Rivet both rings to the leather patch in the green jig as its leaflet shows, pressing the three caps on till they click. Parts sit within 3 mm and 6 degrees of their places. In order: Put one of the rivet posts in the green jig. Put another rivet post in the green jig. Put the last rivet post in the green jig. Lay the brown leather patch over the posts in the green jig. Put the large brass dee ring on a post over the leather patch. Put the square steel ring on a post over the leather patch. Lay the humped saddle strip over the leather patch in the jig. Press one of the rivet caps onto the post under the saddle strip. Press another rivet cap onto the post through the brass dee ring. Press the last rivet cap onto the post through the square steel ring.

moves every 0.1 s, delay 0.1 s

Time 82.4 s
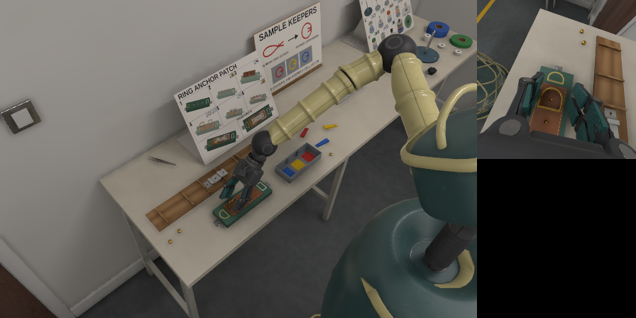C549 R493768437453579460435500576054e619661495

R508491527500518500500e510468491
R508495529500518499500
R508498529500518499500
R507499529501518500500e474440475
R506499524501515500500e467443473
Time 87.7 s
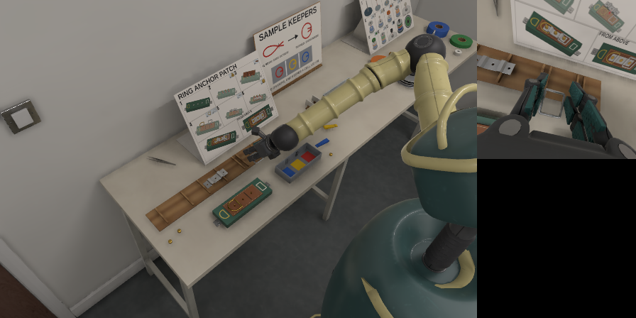C549 R511765482459579546574499567042e634664495

R491500447
R491501447
R492503453
R494506462
R496509475
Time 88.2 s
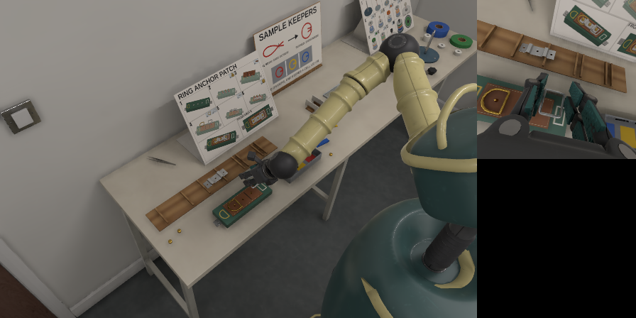C549 R507766456459579546574499567042e614664495

R498510486500500500500
R499506494
hold
hold
R500500500
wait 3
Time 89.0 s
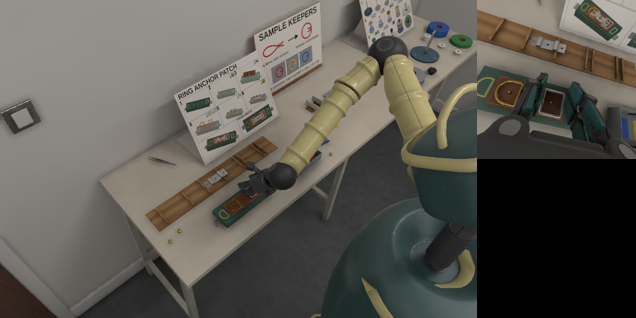C549 R507769452459579546574499567042e610665495

R500502499
R499505499501500500500
R499505500
R500503500
R500502500
R500502499
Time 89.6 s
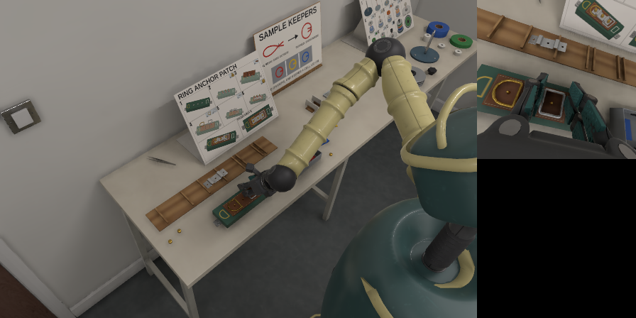C549 R507771452459579546574499567042e609667495

hold
hold
R500501500
hold
R500501500500500500510
R500501500500500499506
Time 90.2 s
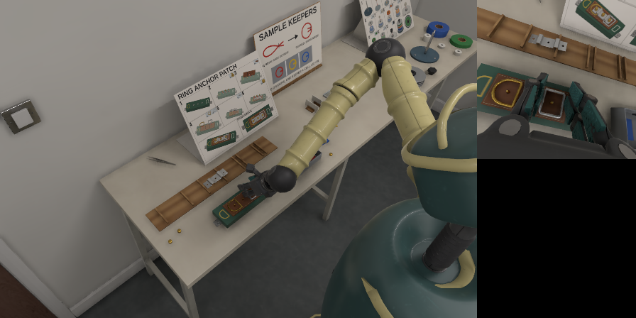C549 R507771452459579546574499567042e609667495

hold
hold
hold
hold
R499499500
R496494501500499500500
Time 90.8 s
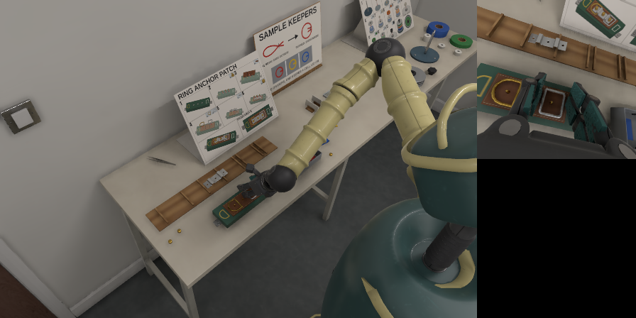C549 R507771452460579546574499567048e609667495

R493488503499498500500e504494498
R491488505498493498500e511491499
R490492505497487496500
R488495506496484496500
R487495507496483496500
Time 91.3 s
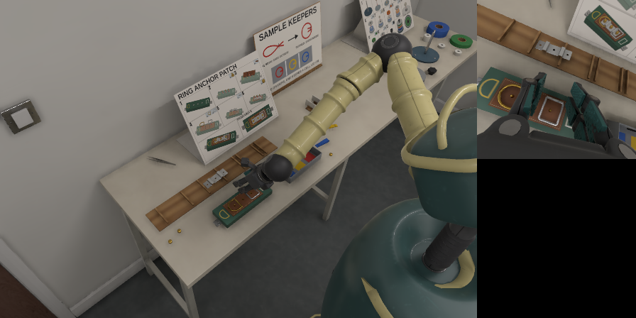C549 R501767454457583535561498579048e613661495

R487496506496483495500
R486496505497483495500
R485497505497483496500
R485498506498483496500
R486499506499483497500
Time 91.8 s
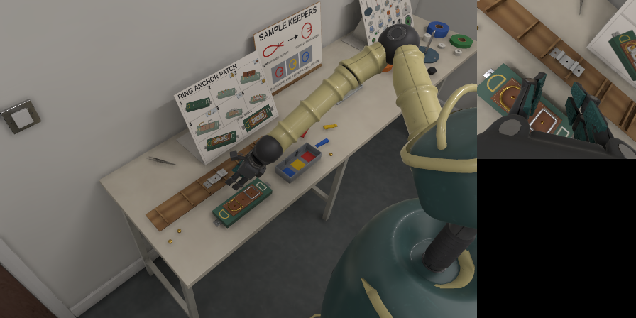C549 R494765458456588516532499595048e613652492

R486500505499483497500
R487499505499482498500e492491496
R487499505499482498500e494496498
R487500505500483499500
R487500505500483501500
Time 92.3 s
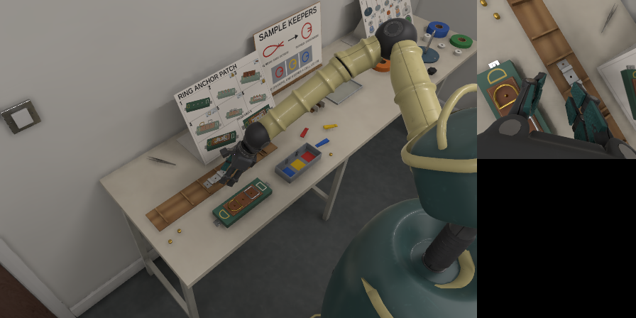C549 R486765460457590501499499600048e608649490

R487499505500482501500
R488499506500482502500
R489500506500482503500
R490501506499482503500
R489501505499483503500
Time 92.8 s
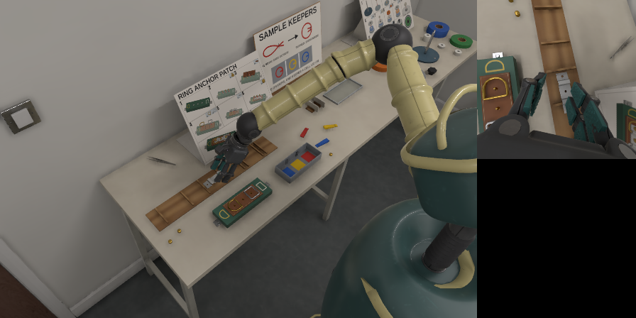C549 R480765463456588485465499594048e609657493

R489502505498483504500e509536510
R490503506498483505500
R492505506498483505500
R492505505498485504500
R493506503498488503500
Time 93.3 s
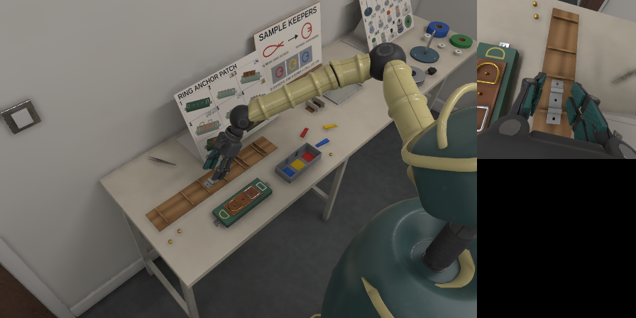C549 R474767467457584467438499578048e611675497

R495507502498492502500
R497508502
R498505501500499501500
hold
hold
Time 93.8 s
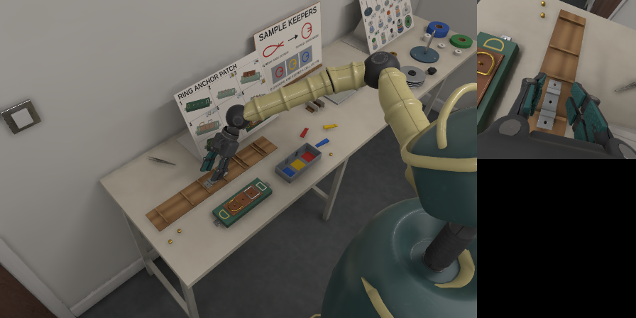C549 R472770467458583463432499573048e610680497

hold
hold
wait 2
R500506499499500500495
R500513498
R500514499
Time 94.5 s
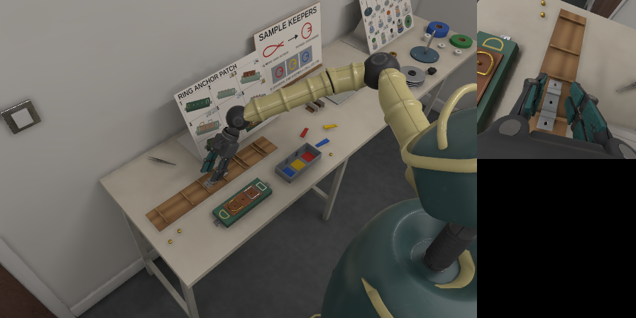C549 R473773467458582462432500574043e609682497

R500510500e500509501
R500505499e500505500
R501502499e501501500
hold
hold
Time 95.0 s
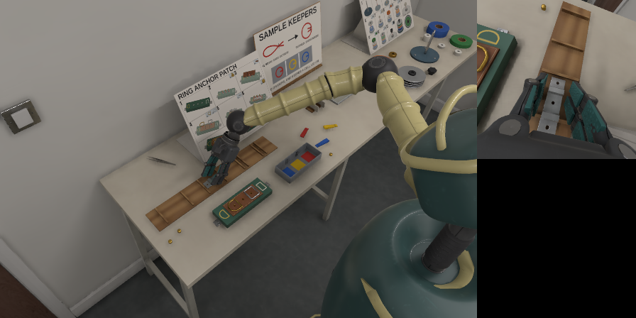C549 R473775467458582462432499574043e609684498

R500501499500500500477
R499500500
hold
hold
hold
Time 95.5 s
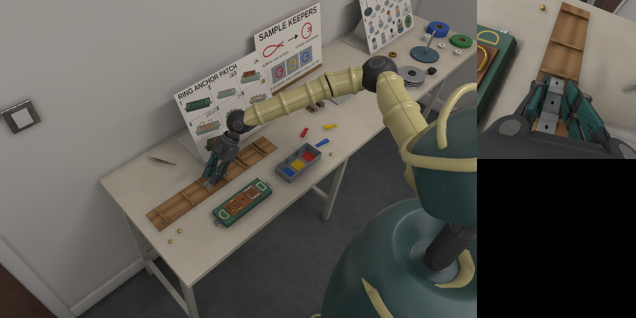C549 R473776467458582462432499574029e609684498

hold
R502493498
R505485494
R513480486499500501500
R521479478498500502500
R527482473498500502500e529491500
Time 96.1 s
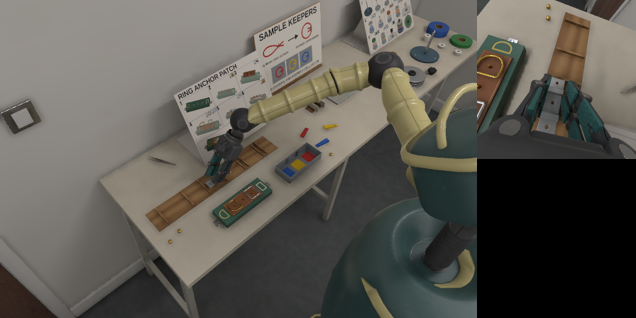C549 R478768462456581461433499574029e616679498

R530488469497500502500e531496500
R531493467497499503500e532499500
R531497467497499503500e529499499
R527503472e523501499
R521507478498500501500
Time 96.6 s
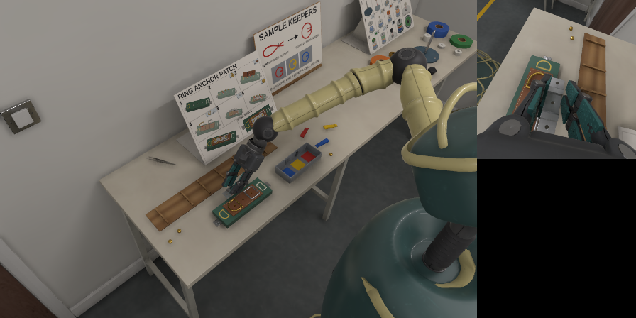C549 R495765445452577458433499574029e631677498

R513509486
R507509492
R502505496
hold
R500500500
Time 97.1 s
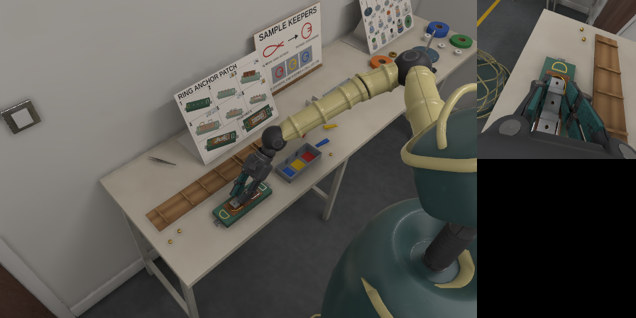C549 R499769441452576457433499574029e634678497

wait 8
R500500500
R500502500500500501500
R500503500
R500504500
R500503500
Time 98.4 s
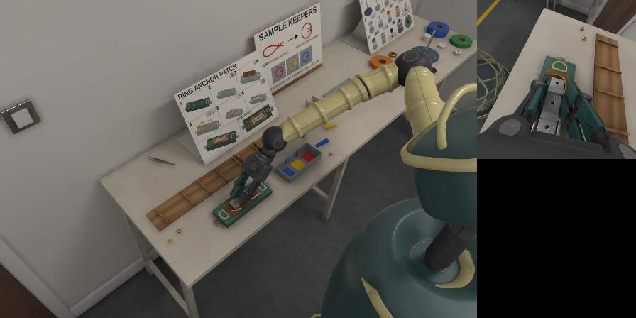C549 R499770441451576457433499574029e634679498

R500503499
R500502499
hold
hold
R500500500500500500510
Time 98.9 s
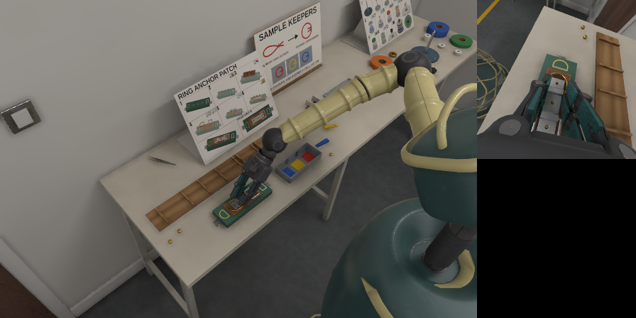C549 R499771441451576457433499574029e634680498

R500500500500500500507
hold
hold
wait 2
R499499499
R496493498
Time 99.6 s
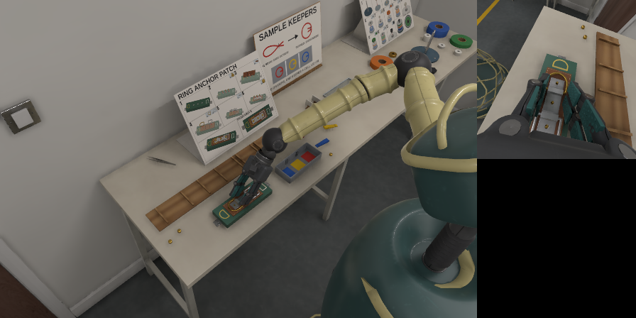C549 R499771441451576457433499574036e634680498

R492487496499501502500
R487486494496504505500
R483488492493507508500
R479491490492509510500
R477494489492510511500e493511501
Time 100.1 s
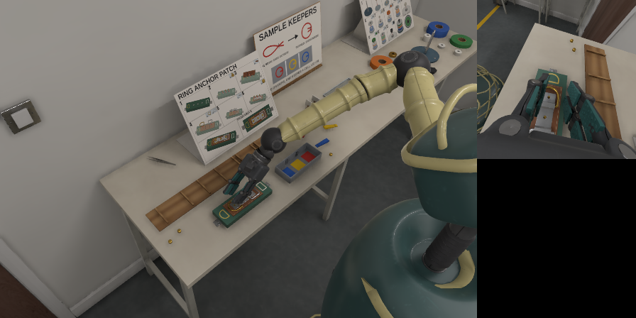C549 R491765437440566456440499580036e632680498

R481497490494508509500e491504501
R486499492496506506500e486494500
R488499493498505505500
R487499491498504505500
R487500491497504504500
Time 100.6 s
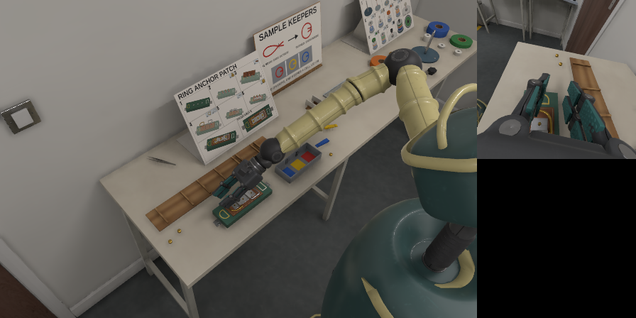C549 R483764433427555458450499586036e623675497

R487500492498505503500e441430483
R485498494499506502500e434428476
R483499495500507501500e446452478
R484500493500506501500e459473483
R485500493500506501500e466483486
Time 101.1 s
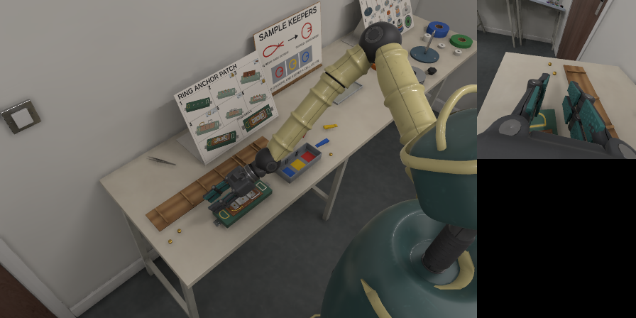C549 R475764429421550465459500591036e595649488

R480500490501508500500e462483484
R471499485501510497500e447475473
R464500481502512493500e438470463
R463502481503512490500e436468455
R466503483503512488500e438467448
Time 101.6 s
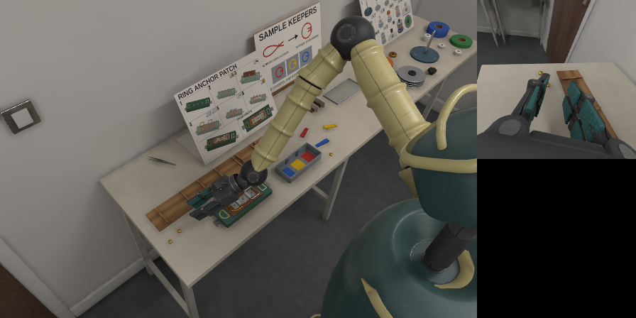C549 R459764421420558481477500597036e568636472

R469506484502511487500e442470446
R472509485502510486500e447475445
R477511488501508488500e454480446
R483512491501506490500e462485451
R490511494501504494500e474494468
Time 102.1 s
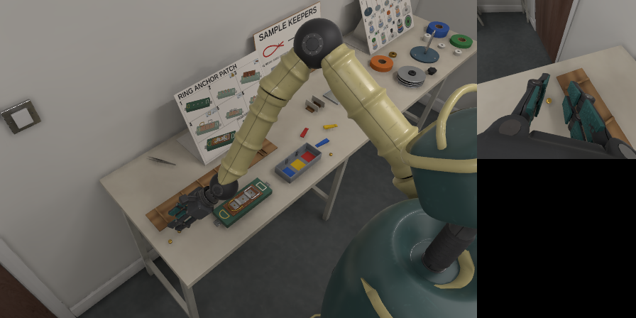C549 R445770414434575496494500600036e542625444

R495510496500502497500
hold
hold
hold
R500500500
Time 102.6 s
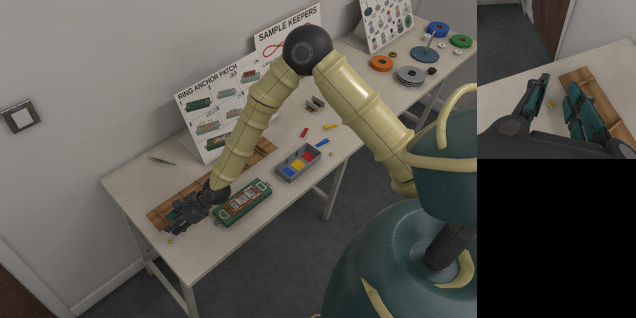C549 R444772413436576497495500600036e538625441

hold
hold
hold
hold
R501506500500500500483
R502511500
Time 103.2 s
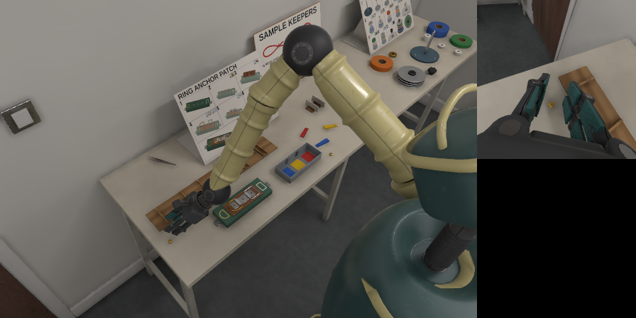C549 R444773413436576497495500600036e538626441

R502512500
R501509500
hold
hold
hold
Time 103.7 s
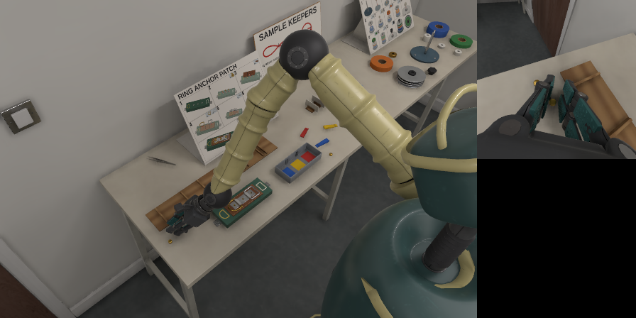C549 R445778414436576497495500600019e536629443

R500500500500500500481
hold
hold
hold
hold
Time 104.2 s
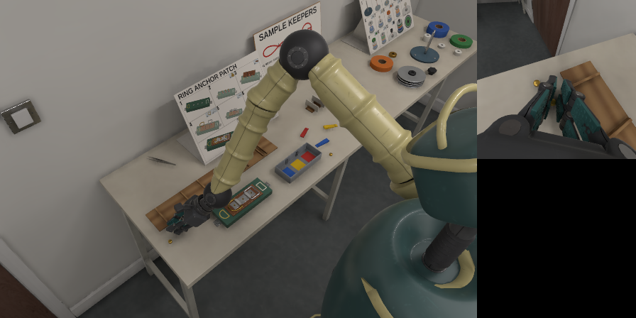C549 R445778414436576497495500600012e536630443

hold
R502492500
R506484502
R516477508500497500500
R527475514500494500500
R536479518500493499500
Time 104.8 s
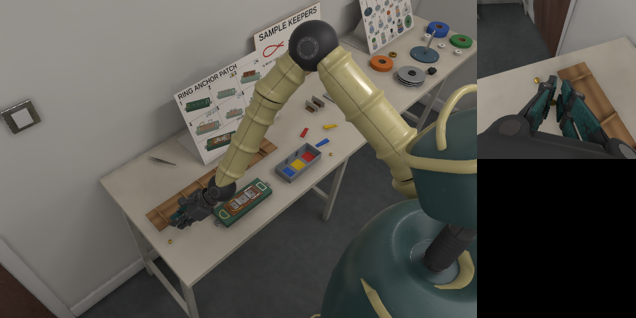C549 R452769417436576495491500600012e546622447

R540484520500493499500
R542489521500493500500
R544494522499492500500
R545498523499492500500
R544500523500493500500
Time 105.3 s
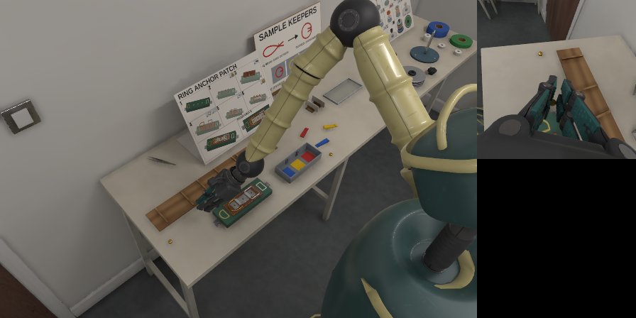C549 R475763429437576486477500597012e574620465

R544501522500493499500
R542502521500493499500
R537504519500494499500
R530507515500495500500
R519509509500497500500
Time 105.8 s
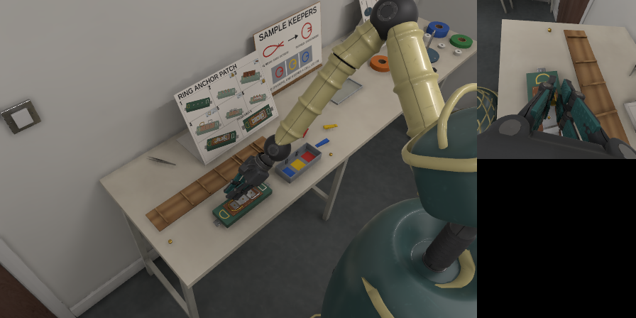C549 R496764440439576478466500594012e601626479

R510510505500498499500
R503506502
R500502500
hold
hold
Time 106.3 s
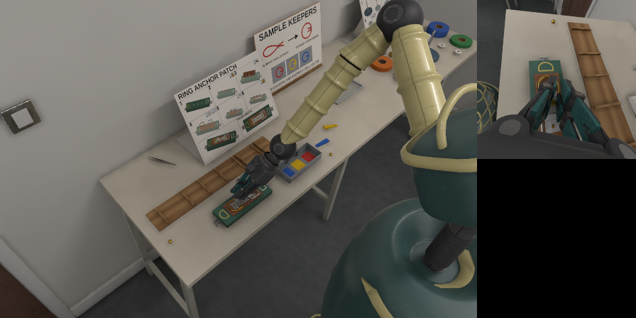C549 R498767442440577477464500593012e604629480

hold
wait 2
R501503500
R502505500
R501506500
R500505500
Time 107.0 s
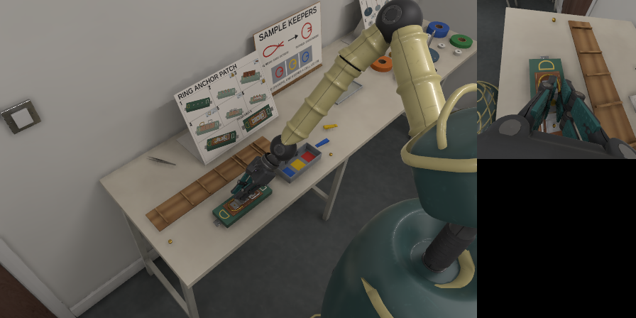C549 R499769442440577477464500593012e603630481

R500504499
R500505499
R500506499
R500508500
R500509500
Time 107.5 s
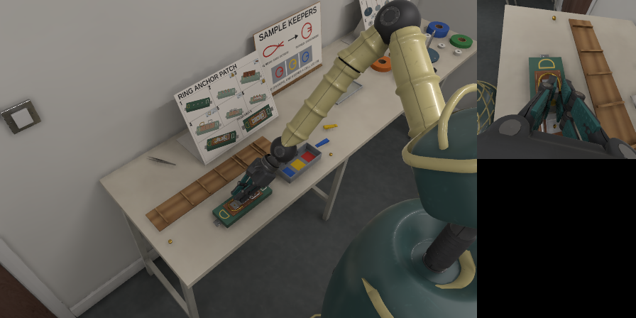C549 R499770442440577478464499593012e603631482

hold
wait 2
R500504500
R500501500
R500500500
hold
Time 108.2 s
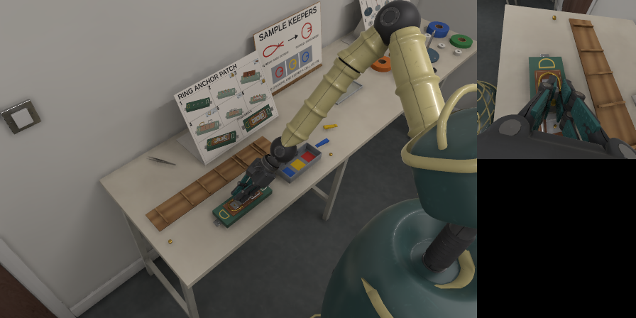C549 R499770442440577477464500593012e603631482

hold
R499500499500500500510
R499500499500500500507
hold
R500500500
hold
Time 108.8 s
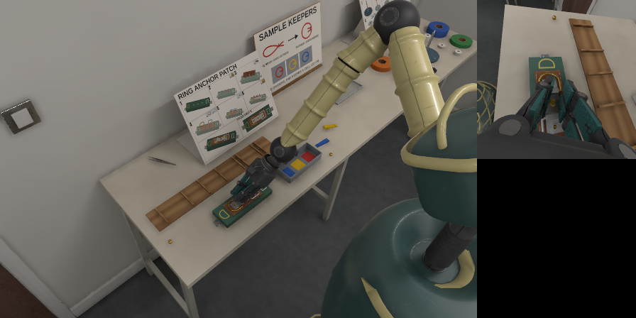C549 R499770442440577477464500593019e603631482

hold
R498496498
R495490496
R486485491500502500500
R474484484500504500500
R464488478500505500500
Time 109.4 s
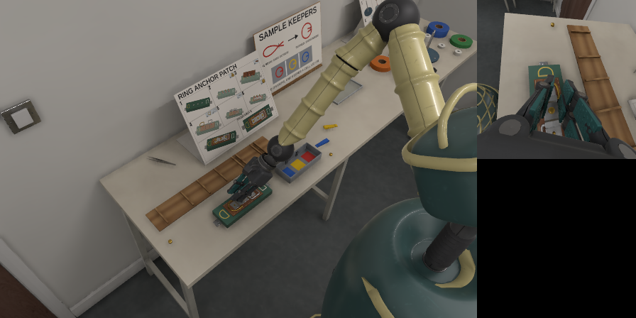C549 R493765438439577479467500594019e596625477

R459494475500506500500e449488476
R458498475500506500500
R458500475500506500500
R458499474500506501500
R458499474501507501500
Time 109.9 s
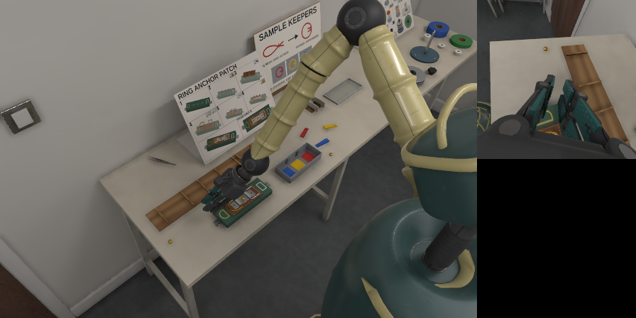C549 R470764424437577486478500598019e567620461

R459500474501506500500
R458500474500506500500
R458501475500506501500
R460505476500506501500
R465510478500506500500e463509467
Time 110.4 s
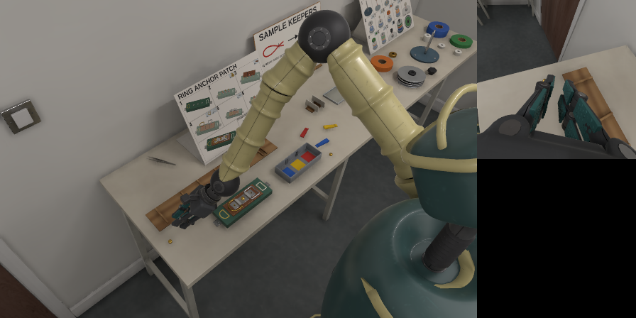C549 R447765409436577493490500599019e542618438

R471515482500505500500e468513474
R480516488500503501500
R490514494500502501500
R497510498
hold
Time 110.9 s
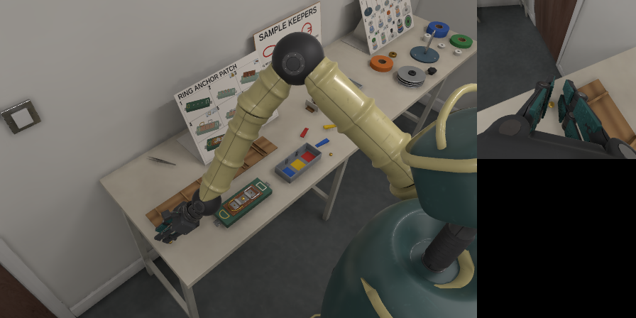C549 R437773403436577497496500600019e531625431

hold
hold
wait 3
R502506501
R503511501
R501512501
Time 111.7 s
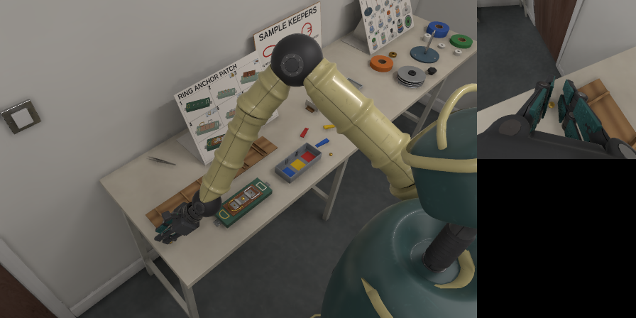C549 R438774403436576497496500600019e530627432

R500510500
hold
hold
hold
hold
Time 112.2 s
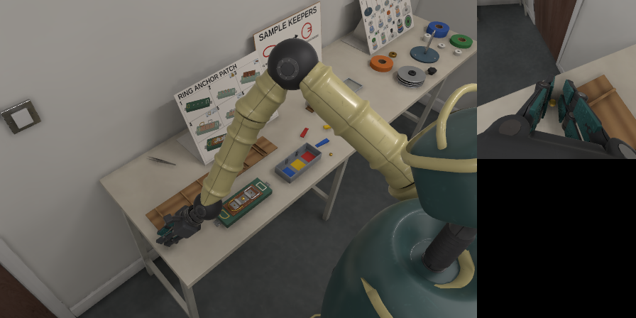C549 R438778404436576497496500600019e529629433

R500500500501500500481
hold
hold
hold
hold
hold
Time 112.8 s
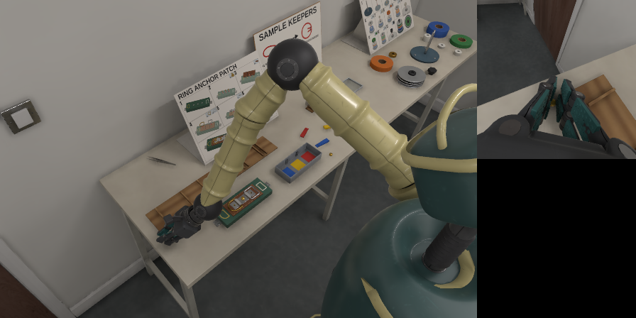C549 R438778404436576497496500600011e529629432

R502492501
R506484503500499500500
R517477509499497500500
R527475515499495500500
R535479521500493500500
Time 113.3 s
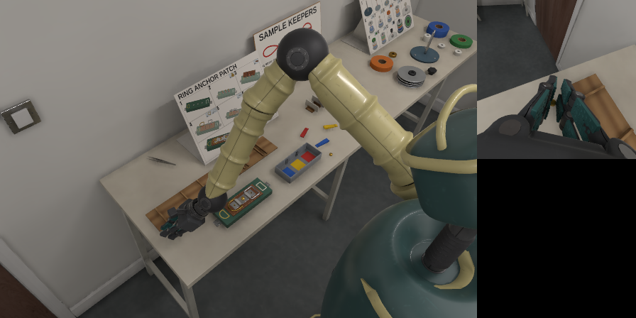C549 R445769408436576495492500600011e538621438

R540485523500492499500
R542490524500492499500
R543495525500493500500
R543499525499493500500
R543500525499493499500
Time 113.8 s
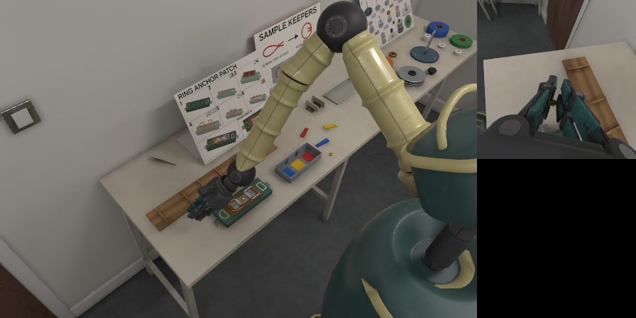C549 R468763421437576486478500597011e564619459

R543501525500493499500
R542502523500493500500
R537504521500494500500
R530507518500495499500
R519509511500496499500
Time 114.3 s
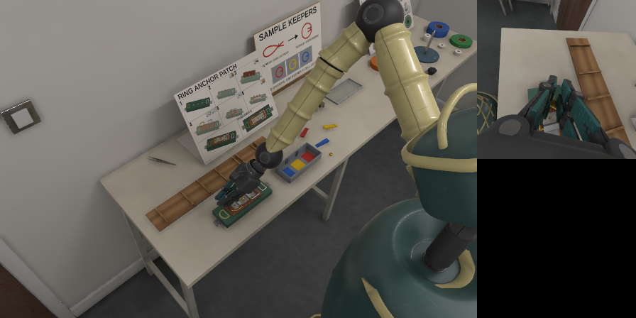C549 R488765434439576478466500594011e590625475

R510510505
R503507502
hold
hold
hold
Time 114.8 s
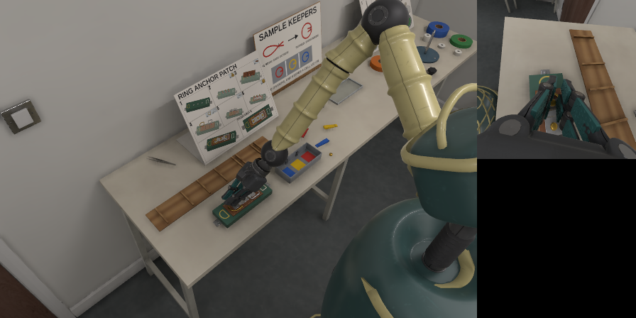C549 R491768435440577477465500594011e593628477

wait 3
R501502499
R501504499
R501505499
R500505499
R500505499
